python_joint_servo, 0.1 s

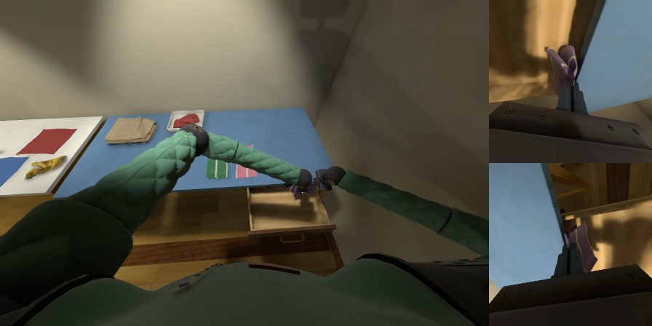R joints 8 65 -41 112 36 -57 -44, 597 -450 849, 37 0 -93, -93 -1 -37, 3. L joints 69 -6 -116 85 39 -55 22, 597 -360 848, 35 -29 -89, 93 0 37, 4. Torso joints 915. Base. Camera 138 -13 1667, 61 -4 -79, -6 -100 0
right.servo_j([0.132, 1.129, -0.723, 1.963, 0.628, -0.992, -0.765])
right.gripper.move(0.003)
left.servo_j([1.201, -0.102, -2.033, 1.484, 0.686, -0.965, 0.391])
left.gripper.move(0.004)
torso.move(0.915)
base.move(0.000, 0.000, 0.000)

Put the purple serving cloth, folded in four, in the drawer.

right.servo_j([0.075, 1.111, -0.710, 1.939, 0.502, -0.893, -0.711])
right.gripper.move(0.000)
left.servo_j([1.165, -0.122, -2.064, 1.457, 0.556, -0.990, 0.447])
left.gripper.move(0.000)
